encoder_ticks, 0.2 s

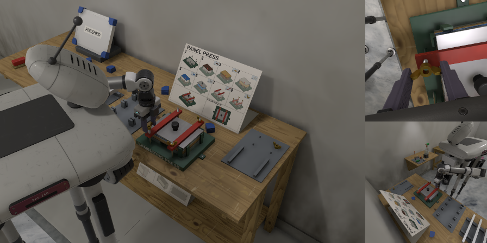R joints -109 110 59 138 55 94 -143, 469 141 123, 0 0 -100, 96 30 1, 42. Torso joints 488. Base. Camera -38 -783 1029, 45 62 -65, 80 -59 -1
807,3295,2722,3615,2668,3120,424,42,488,0,0,2048

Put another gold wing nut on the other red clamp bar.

806,3290,2736,3626,2683,3109,422,30,488,0,0,2048
